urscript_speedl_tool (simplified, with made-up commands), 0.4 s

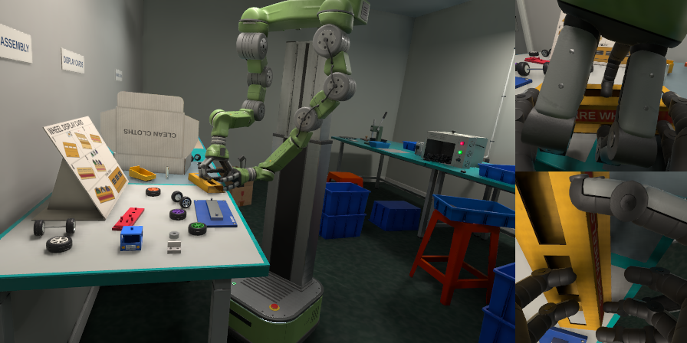R -141 337 1237, 0 95 -30, 85 16 50, 45, tips 19 -30 131, 18 30 131, -18 30 131, -18 -31 131. L -143 333 1254, -84 8 -54, -54 0 84, 126, tips 18 74 147, 18 -74 147, -18 -74 146, -18 74 146. Base. Camera 1159, 2 22 98, 100 -9 0

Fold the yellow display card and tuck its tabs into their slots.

right: speedl(in_tool([0.002, -0.001, 0.005, -0.04, 0.00, 0.00]), a=5)
right: rq_move(196)
right: set_thumb([0.002, -0.001, 0.000])
right: set_index([0.000, 0.000, 0.000])
right: set_middle([0.000, 0.000, 0.000])
right: set_ring([0.000, 0.005, -0.002])
left: speedl(in_tool([0.013, 0.000, 0.002, 0.00, 0.00, 0.00]), a=5)
left: rq_move(0)
left: set_thumb([0.000, 0.000, 0.000])
left: set_index([0.000, 0.000, 0.000])
left: set_middle([0.000, -0.001, 0.003])
left: set_ring([0.000, 0.000, 0.000])
set_base([0.000, 0.000, 0.000])
